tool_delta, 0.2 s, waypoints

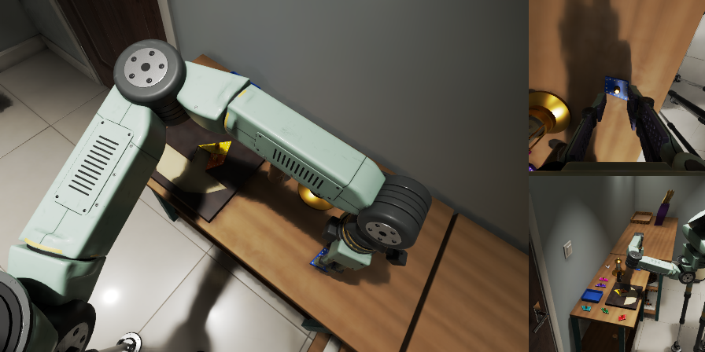R 189 544 118, -1 100 0, -40 0 -91, 34. Base. Camera 603, 9 88 47, 99 -10 0

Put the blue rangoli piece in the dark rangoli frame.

R504500520500501500500 B500500500
